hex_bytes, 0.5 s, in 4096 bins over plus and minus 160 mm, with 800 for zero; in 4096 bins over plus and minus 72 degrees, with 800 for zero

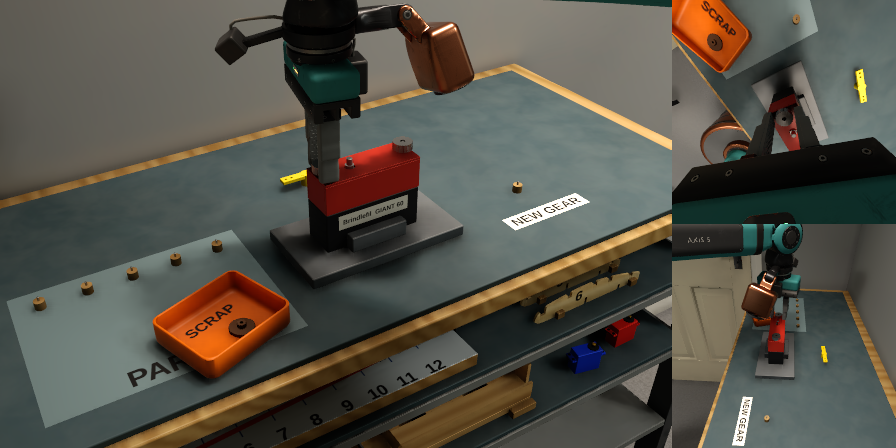R -22 391 692, 0 100 -1, -30 0 95, 29. Camera 520, -1 56 83, 100 2 0

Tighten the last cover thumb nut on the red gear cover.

8017FD7F780180018FBD1
